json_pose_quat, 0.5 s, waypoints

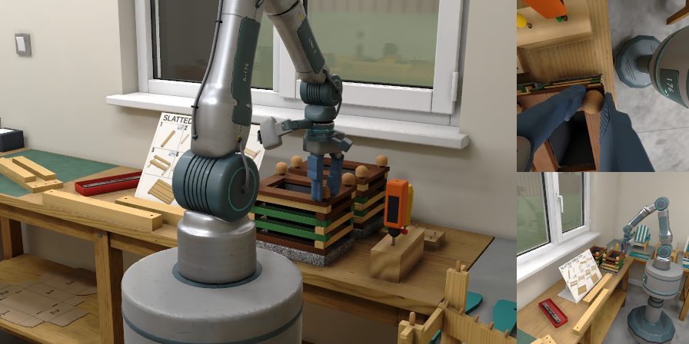R 378 -145 182, -1 0 -100, -73 69 0, 29. Base. Camera -1107 -351 647, 94 22 -27, 23 -97 0
{"arm": {"position": [0.378, -0.145, 0.182], "rotation": [0.005, 0.396, -0.918, 0.000], "gripper": 0.029}, "base": [0.000, 0.000, 0.000]}

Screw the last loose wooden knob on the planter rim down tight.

{"arm": {"position": [0.395, -0.142, 0.183], "rotation": [0.002, -0.179, -0.984, -0.001], "gripper": 0.019}}
